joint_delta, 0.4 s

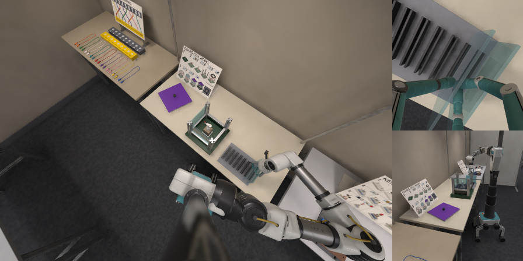R joints 101 86 -122 131 -104 74 -27, 286 -319 976, 0 0 -100, -29 -96 0, 2, tips 0 -10 199, 4 4 199, -6 4 198. Torso joints 493. Base. Head 24 69. Camera 26 11 1992, 33 15 -93, 40 -92 -1

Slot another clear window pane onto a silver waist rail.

R509506510505512515496504t500514495i485489492m514491494
